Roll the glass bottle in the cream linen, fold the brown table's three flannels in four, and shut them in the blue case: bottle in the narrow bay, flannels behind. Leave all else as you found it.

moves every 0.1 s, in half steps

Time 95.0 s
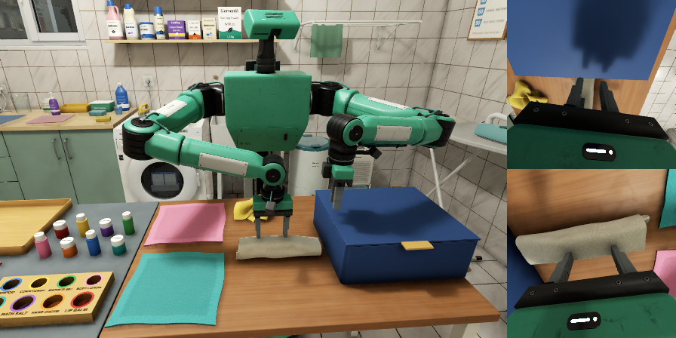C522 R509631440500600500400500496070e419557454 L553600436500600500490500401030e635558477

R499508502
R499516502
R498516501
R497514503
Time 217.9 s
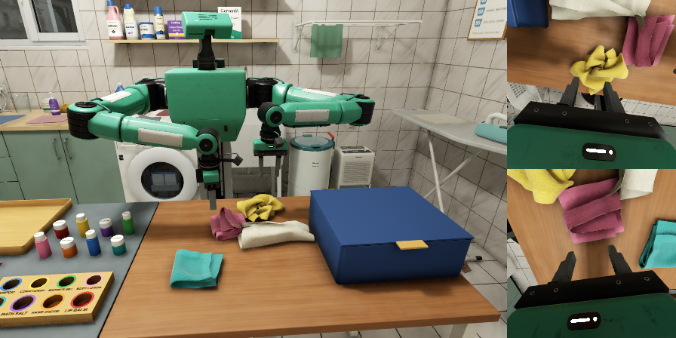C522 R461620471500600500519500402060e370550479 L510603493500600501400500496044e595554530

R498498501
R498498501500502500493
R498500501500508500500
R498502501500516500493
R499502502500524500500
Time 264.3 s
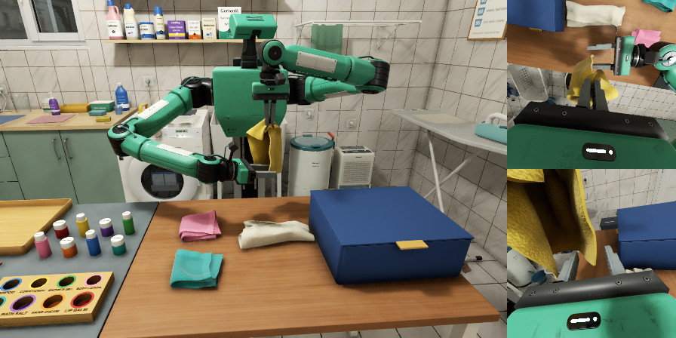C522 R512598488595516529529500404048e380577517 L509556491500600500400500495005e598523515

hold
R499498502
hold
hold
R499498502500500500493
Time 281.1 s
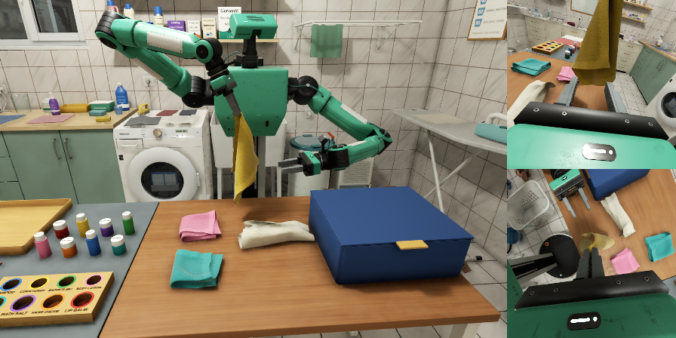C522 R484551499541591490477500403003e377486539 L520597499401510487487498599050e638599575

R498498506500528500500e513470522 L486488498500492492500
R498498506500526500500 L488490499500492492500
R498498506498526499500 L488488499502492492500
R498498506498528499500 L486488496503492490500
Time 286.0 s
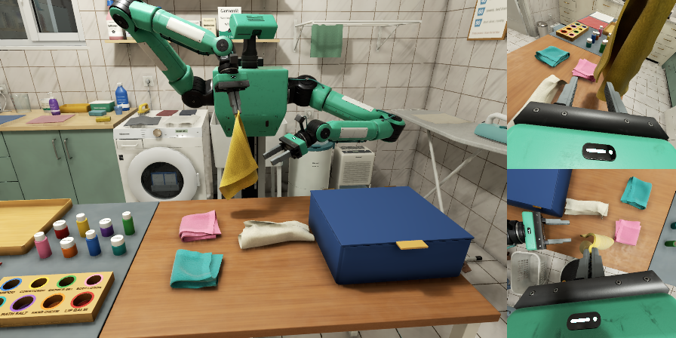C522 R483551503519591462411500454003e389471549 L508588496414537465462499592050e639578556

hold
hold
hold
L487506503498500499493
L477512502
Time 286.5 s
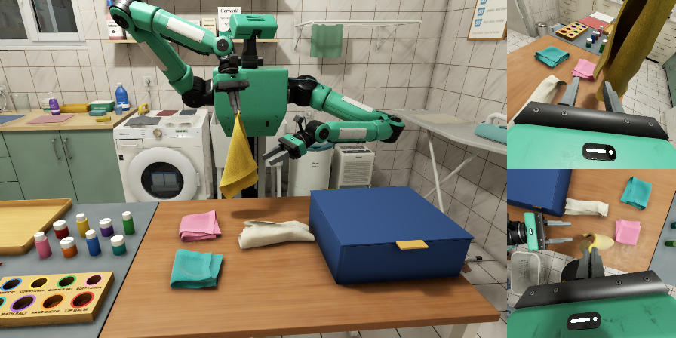C522 R484551503519591462411500454003e389471549 L507589496414537464462500592043e638579555

L467518501500500500493
L461520500
L458520495
L459518491
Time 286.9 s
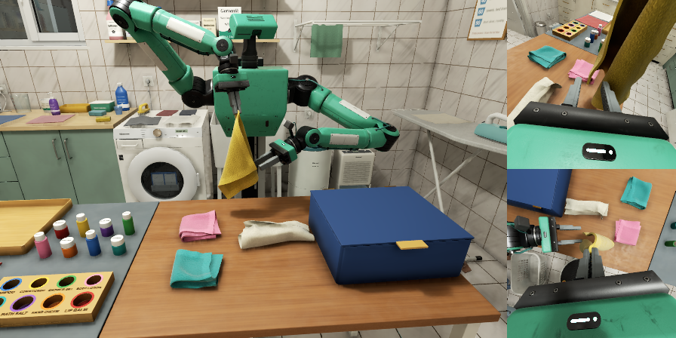C522 R483551503519591462411500454003e389471549 L498594494414537464461499592036e632586550

L470512490
L479506492
L488502497
hold
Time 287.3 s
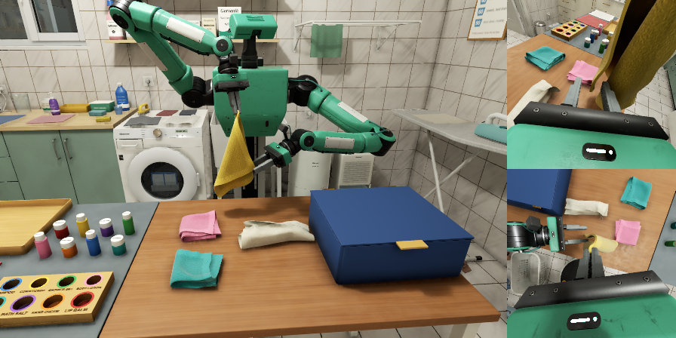C522 R483551503519591462411500454003e389471549 L495596492414537464461499592036e627590547

hold
L499498504500500500493
hold
L499500502500500500493
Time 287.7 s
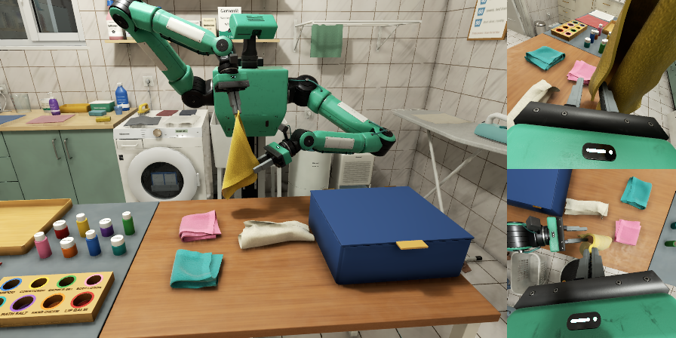C522 R483551503519591462411500454003e389471549 L495596493414537464461499592025e627590547

L499500502500500500493
L499498502500500500493
L499498502500500500493
L499498502500500500493
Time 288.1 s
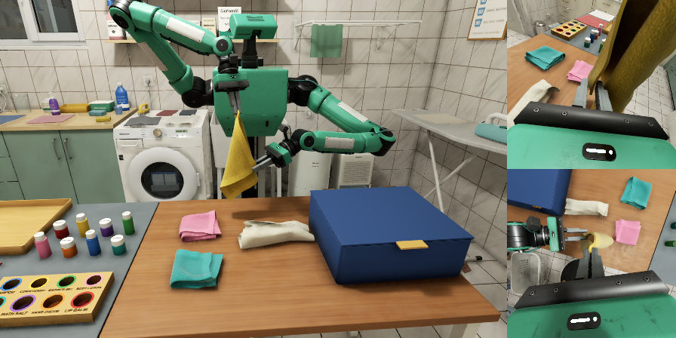C522 R483551503519591462411500454003e389471549 L495596492414537464461499592011e627590547

L499498502500500500494
L499498502498500499496
L499498502498500499497
hold
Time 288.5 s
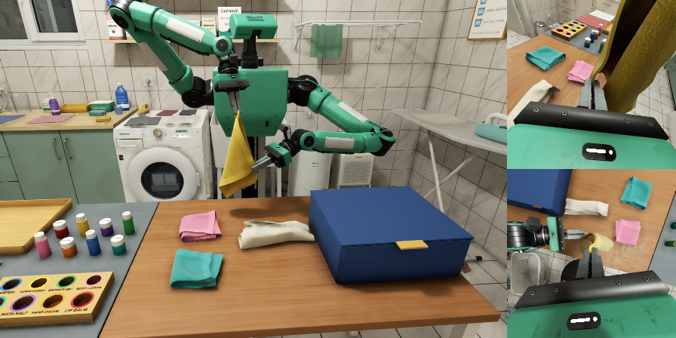C522 R483551503519591462411500454003e389471549 L495596492414537464461500592003e627590547

L499498504500500500497
hold
hold
L499498502501500498504
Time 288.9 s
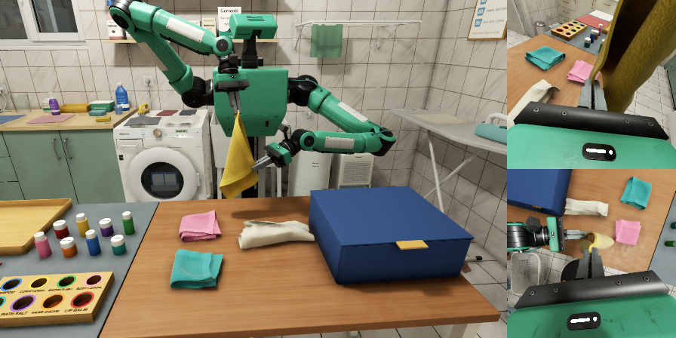C522 R483551503519591462411500454003e389471549 L495596493414537464461500592003e627590547

Le502490494
hold
hold
hold
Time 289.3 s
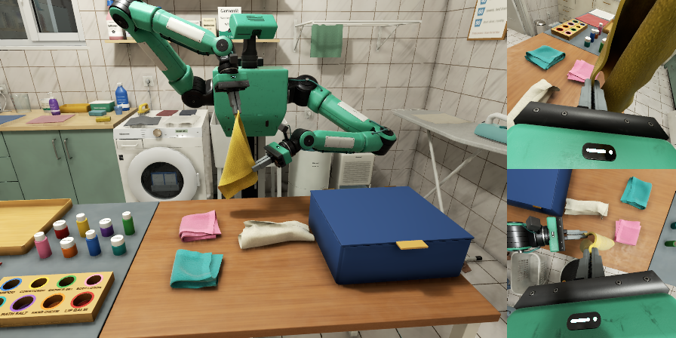C522 R483551503519591462411500454003e389471549 L495596493415538464461500592003e628589546

hold
hold
hold
hold
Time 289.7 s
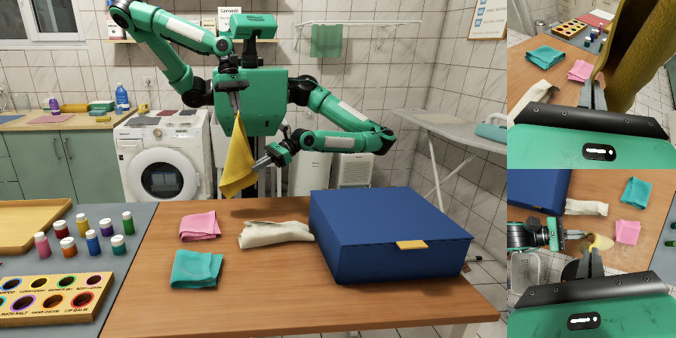C522 R483551503519591462411500454003e389471549 L495596493415538464461500592003e628589546

hold
hold
hold
hold
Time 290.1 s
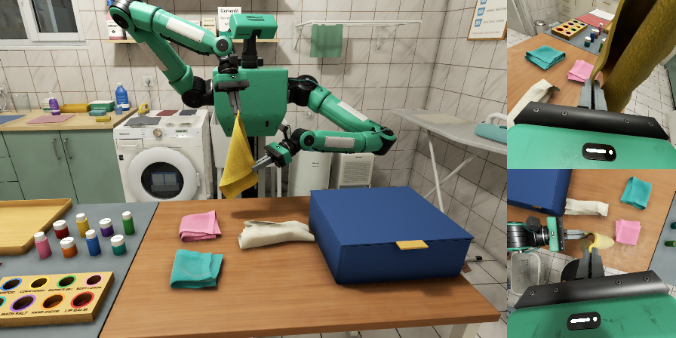C522 R483551503519591462411500454003e389471549 L495596493415538464461500592003e628589546

hold
hold
hold
hold
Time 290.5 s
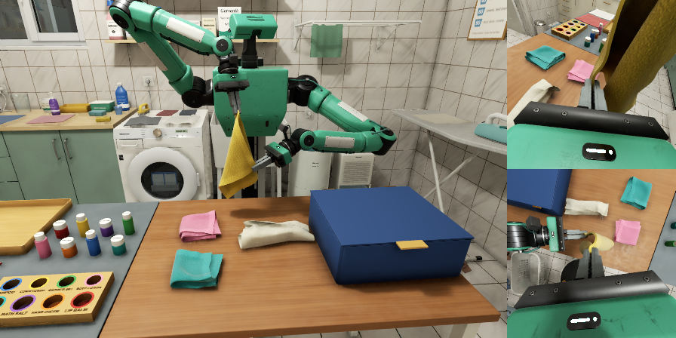C522 R483551503519591462411500454003e389471549 L495596493415538464461500592003e628589546

hold
hold
hold
hold
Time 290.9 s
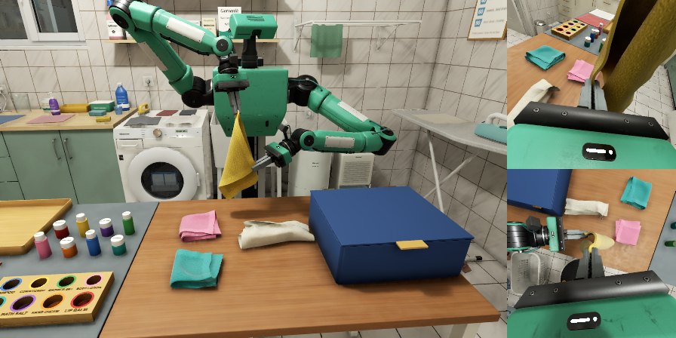C522 R483551503519591462411500454003e389471549 L495596493415538464461500592003e628589546

hold
hold
hold
hold
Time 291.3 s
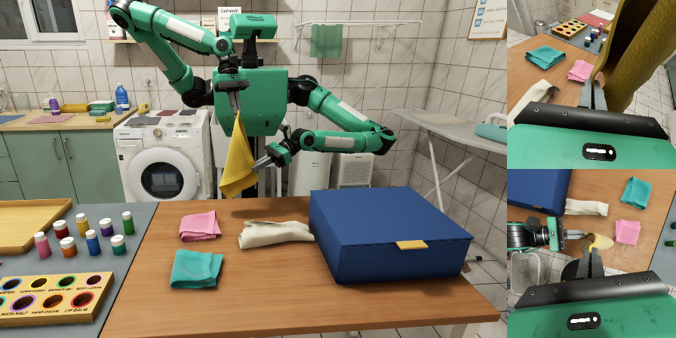C522 R483551503519591462411500454003e389471549 L495596493415538464461500592003e628589546

hold
hold
hold
hold
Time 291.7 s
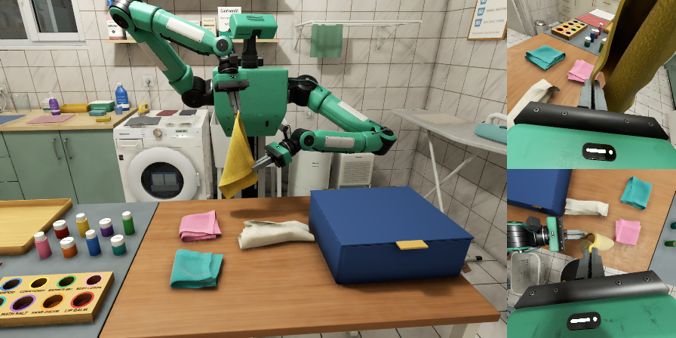C522 R483551503519591462411500454003e389471549 L495596493415538464461500592003e628589546

hold
hold
hold
hold
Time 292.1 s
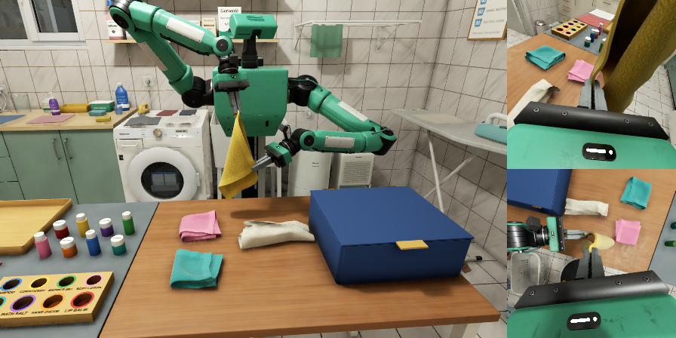C522 R483551503519591462411500454003e389471549 L495596493415538464461500592003e628589546

hold
hold
hold
hold
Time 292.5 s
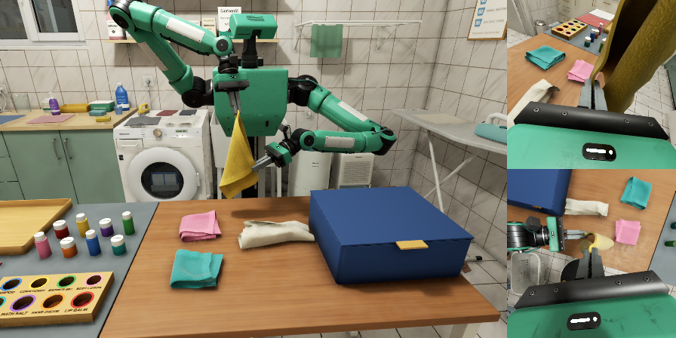C522 R483551503519591462411500454003e389471549 L495596493415538464461500592003e628589546

hold
hold
R498500499500492500500 L508498500501504496500
R495500495502484501500 L519498499503506490500
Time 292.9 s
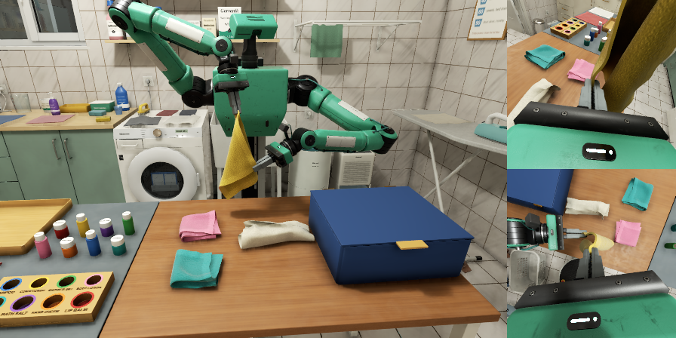C522 R483551502521591463414500450003e388471548 L496595492415540466463500593003e628587546

R494504490502478501500 L525498499504506485500
R495506488501472502500 L529496500506508479500
R495508488499468502500 L533490499506510479500
R497510489500468500500 L533490499506510479500
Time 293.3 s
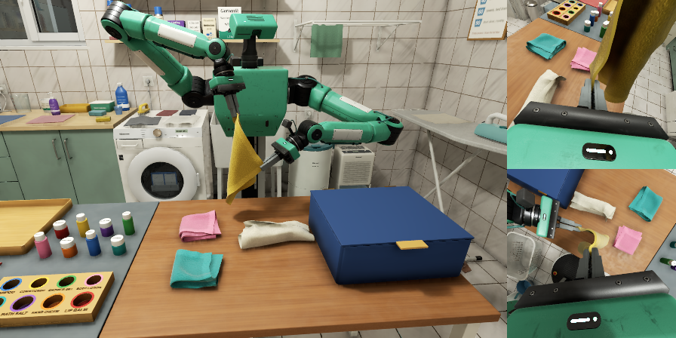C522 R482553499527591469426499432003e383478544 L503595492420553473469501595003e632578544

R496512491502470501500 L531490500506510479500
R496512491502468501500 L529486500508510479500
R497514489502468501500 L529484500508510479500
R497516489501468502500e492532477 L529482500506510479500
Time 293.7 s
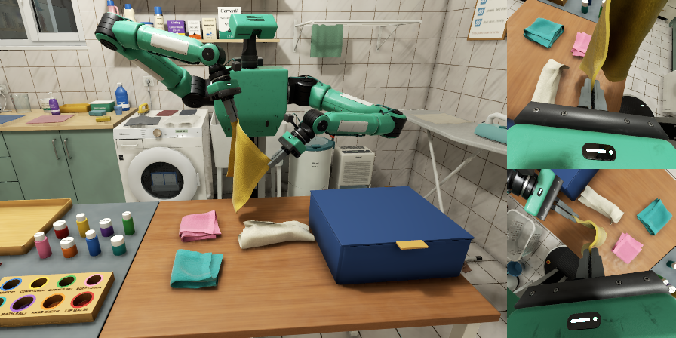C522 R482556496532592478445500417003e378487538 L510592491428567482476501597003e633570542

R499516489501470502500 L529482501505510481500
R499516489502470501500 L529482501506510479500e498464485
R498518491501470502500 L527480499504510476500
R497520489500472506500 L525478499505510472500
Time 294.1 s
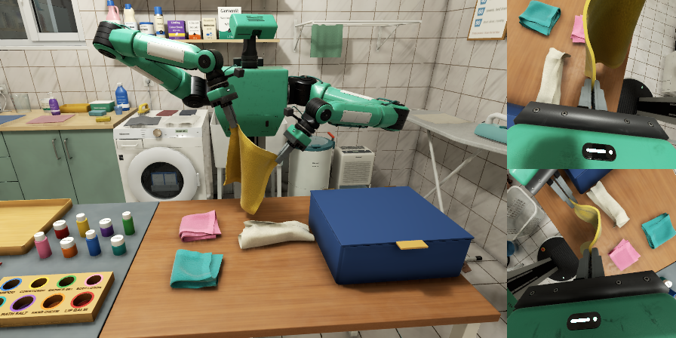C522 R481560494534593486463500407003e377493533 L516589491438577489482500598003e632562539

R499524489501472511500 L525476499504508470500
R499526489501472511500 L527472499504508470500
R498528491501474511500 L527470499504510470500
R496530491501474511500 L525466500504510470500
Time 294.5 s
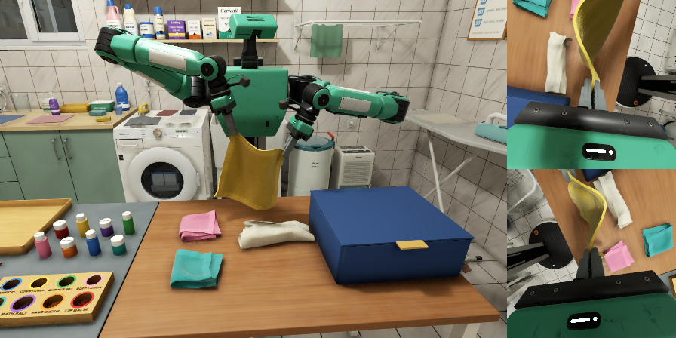C522 R481567491528596495485499401003e380498527 L523582490459591495490500599003e628554533

R497534489501472511500 L525462499502508469500
R497534489501474511500 L523462498503508472500
R498526493502480507500e520512480 L518470501504508478500
R499518498501486504500 L512480501502506484500
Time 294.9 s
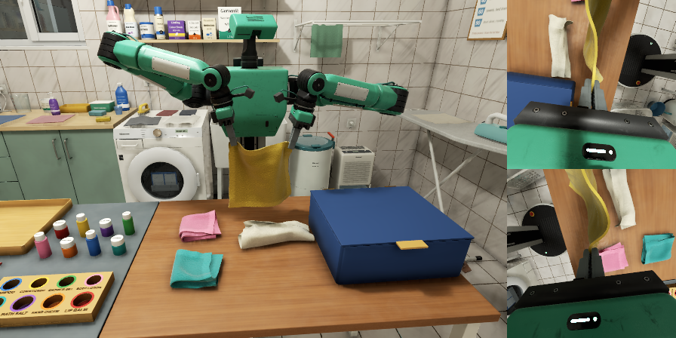C522 R480574488522598501503500400003e384501522 L527575490476597499495500600003e623545528

R500508500 L506488502
R499502502499498502500
R499498502
hold
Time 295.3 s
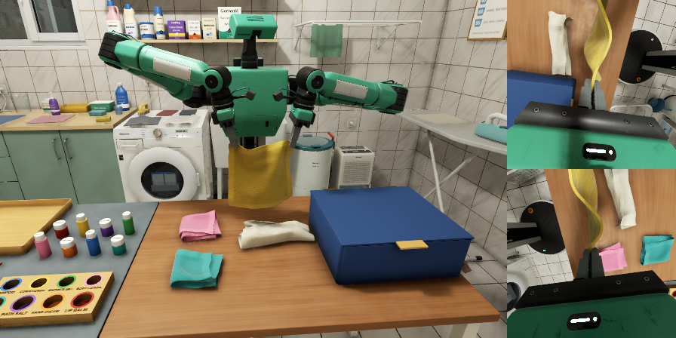C522 R480574488521598501504500400003e385502522 L528574490478598500496499600003e622543527

hold
hold
hold
hold
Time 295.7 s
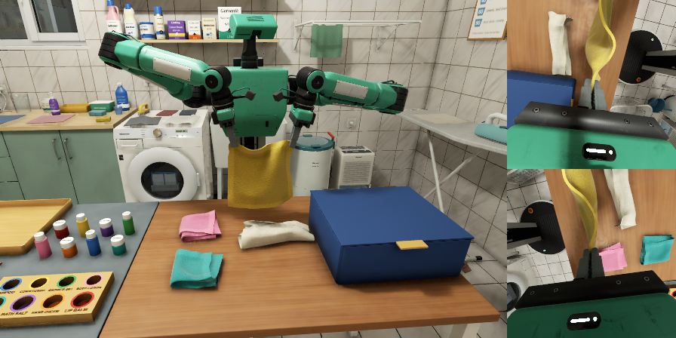C522 R480574488521598501504500400003e385502522 L528574490478598500496499600003e622543528

hold
hold
hold
hold
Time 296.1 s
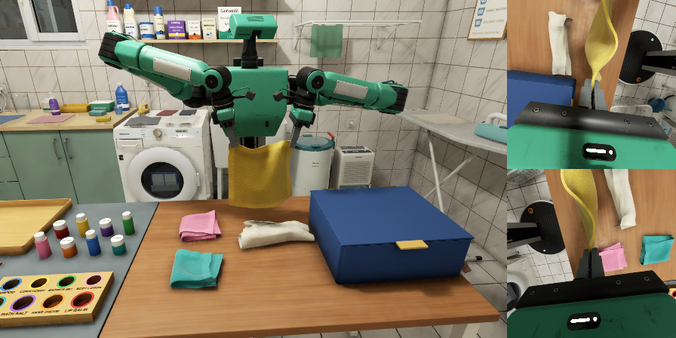C522 R480574488521598501504500400003e385502522 L528574489478598500496499600003e622543528

hold
hold
hold
hold
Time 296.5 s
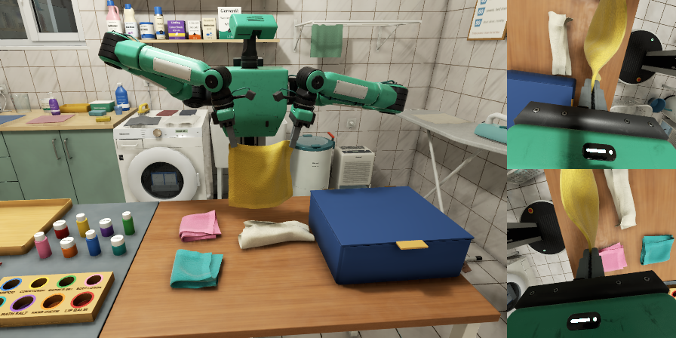C522 R480574488521598501504500400003e385502522 L528574490478598500496499600003e622543528

hold
hold
hold
hold
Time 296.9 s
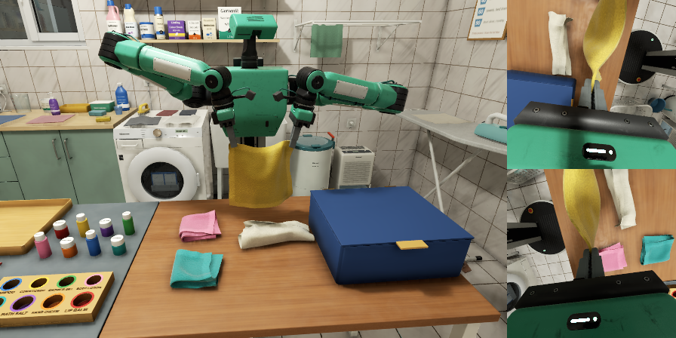C522 R480574488521598501504500400003e385502522 L528574490478598500496499600003e622543528

hold
hold
hold
hold
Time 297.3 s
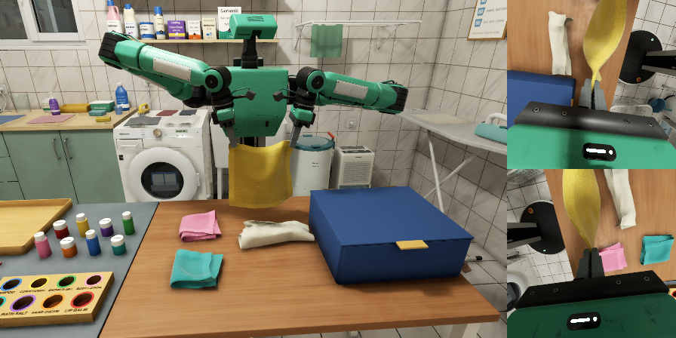C522 R480574488521598501504500400003e385502522 L528574490478598500496499600003e622543528

hold
hold
hold
hold
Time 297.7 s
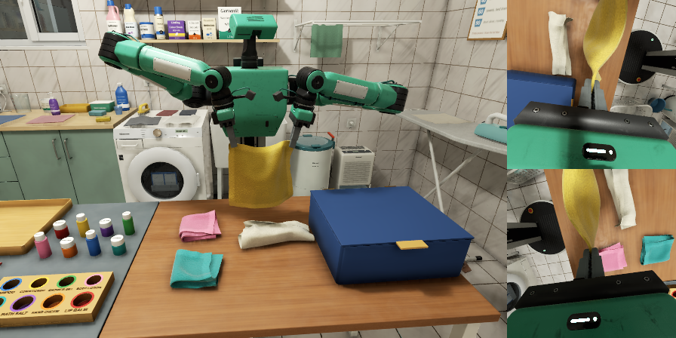C522 R480574488521598501504500400003e385502522 L528574490478598500496499600003e622543528

hold
hold
hold
hold
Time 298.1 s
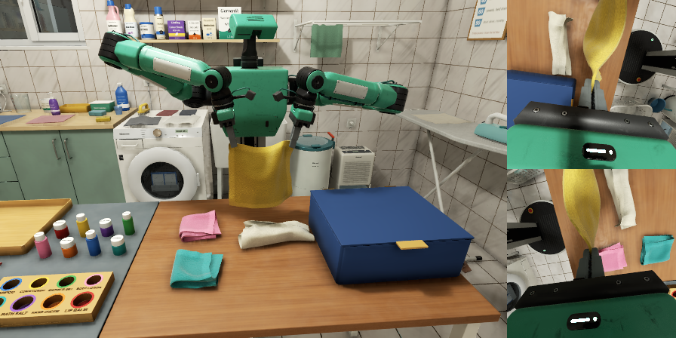C522 R480574488521598501504500400003e385502522 L528574490478598500496499600003e622543528

hold
hold
hold
hold
R497500518 L501498521499500498500
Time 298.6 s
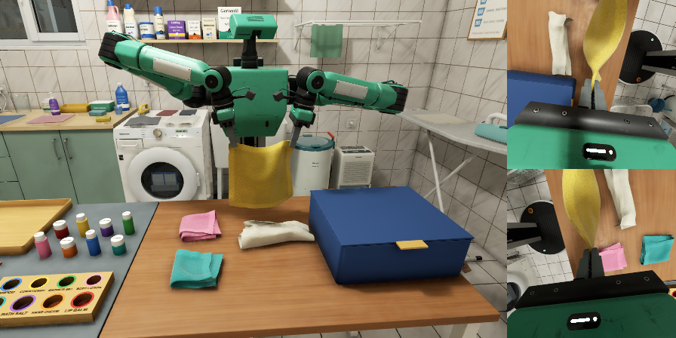C522 R480574488521598501504500400003e385502522 L528574490478598500496499600003e622543528

R496502536499500502500 L502500538499500496500
R494504552 L502500554
R494508561499500504500 L502502563501502496500e513494512
R494514561501498504500 L502506563502500494500
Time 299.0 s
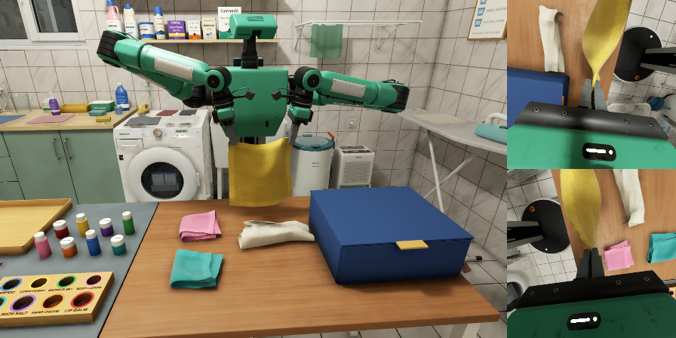C522 R480576498519598500504499400003e383500524 L529575500481598499496500600003e625542530

R494518561501498504500 L502510561502500494500
R492526560501500504500e503490505 L502522561500502494500
R493532556501500504500 L501530556
R496532532501500504500 L501532533503500497500
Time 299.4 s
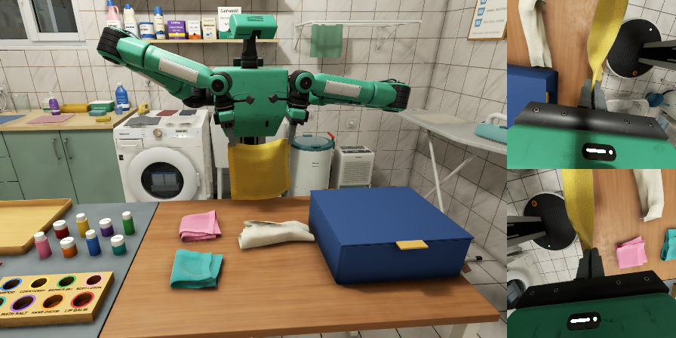C522 R478582510516599501504500400003e383498525 L529580512485599498496501600003e627543532

R497534503503498503500 L501534504505500497500
R500534469506498502500 L500534469506500500500
R502534447506500500500 L502534447506500500500
R502532445506500500500 L504534445504502499500
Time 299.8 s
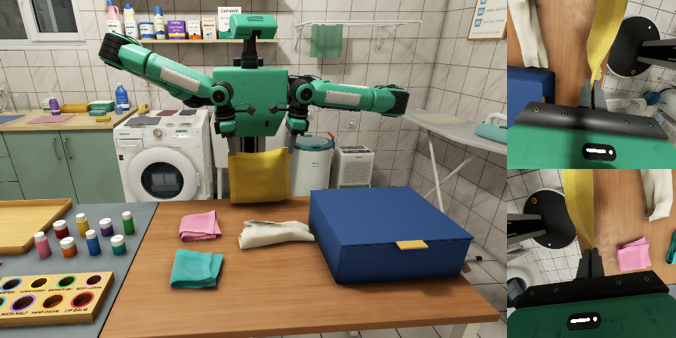C522 R478590505514599504505504400003e385503520 L530588507486599503496496600003e626548531

R501532451504498501500e517528476 L503534449504502499500
R502532453504498501500e519524476 L502534453504500501500
R502532453 L502534455502500501500
R502536453504500499500 L502536453502500501500
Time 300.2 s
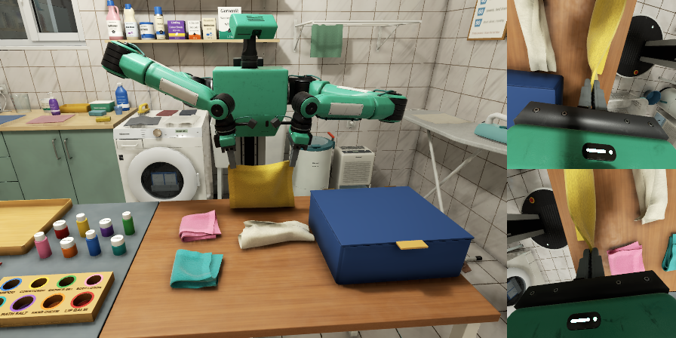C522 R479597493513599508505508400003e389509515 L530596496486599507496492600003e623552528

R502536455 L502534453504500501500
R502534455502500501500 L502534455504500499500e479512484
R502534455502500501500 L502534455e479510484
R502534455502500501500 L502534455500502500500e477514484
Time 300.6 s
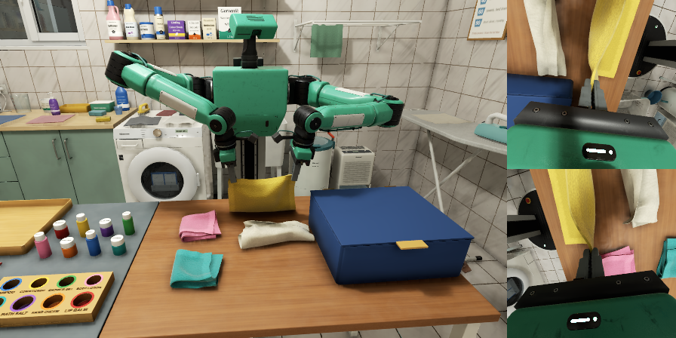C522 R479606482513598511505510401003e393517510 L530604485486599510496489599003e619555525

R502534455502500501500 L504536455502502501500
R502534453502500499500 L504536455502500501500
R502534455 L502534455
R502536455502500501500 L502534455502500501500
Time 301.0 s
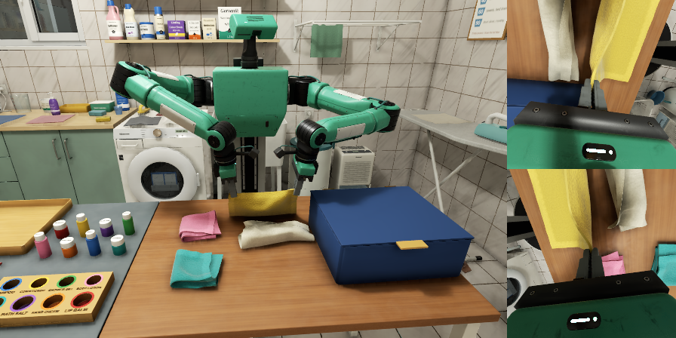C522 R480614472514598513505512401003e397524506 L531612474486598512497488599003e615559523

R501534457 L501534457
R501526465e525524486 L503528466
R500516477500500500500e519514491 L502516478
R500508492 L500506492
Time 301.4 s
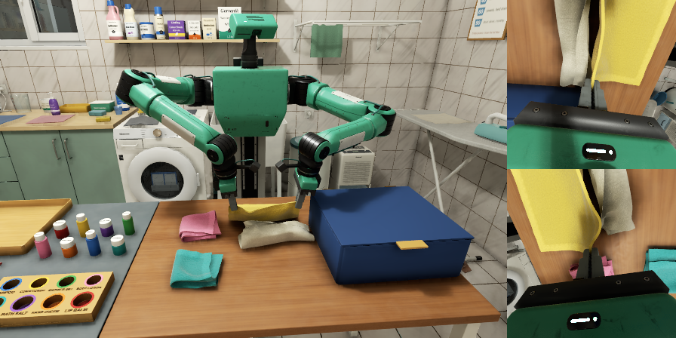C522 R480620463513598514505514401003e402529504 L532618466486598513497487599003e611561520

hold
L499498502
hold
hold
